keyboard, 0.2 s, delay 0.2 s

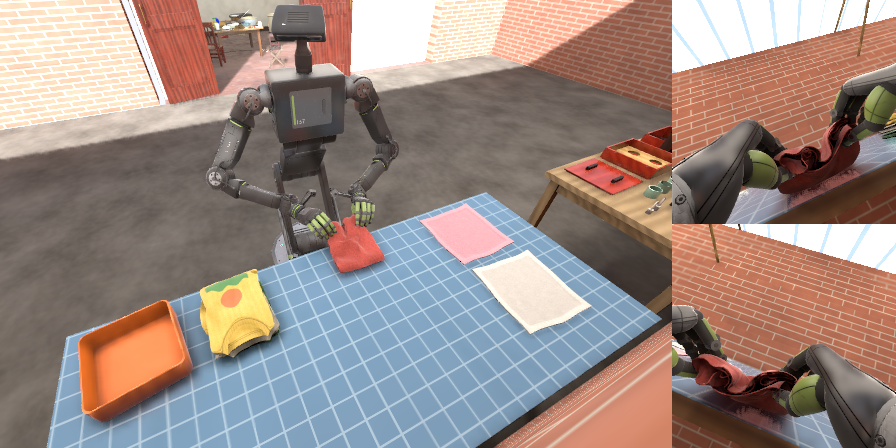R -15 764 787, 69 50 -52, 23 -84 -50, 4, tips 17 38 124, 22 57 126, 4 57 125, -13 52 122, -28 53 109. L 84 771 839, -5 37 -93, -16 91 38, 2, tips 15 -36 126, 21 -54 127, 2 -52 126, -13 -47 122, -28 -49 109. Base. Camera 1607, 0 68 74, 100 0 0

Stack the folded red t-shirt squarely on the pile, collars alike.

R> d4 r25 s9 i5 j2 x4 middle 0 -2 0 ring 0 -1 1 L> d5 r22 s9 i5 j3 x2
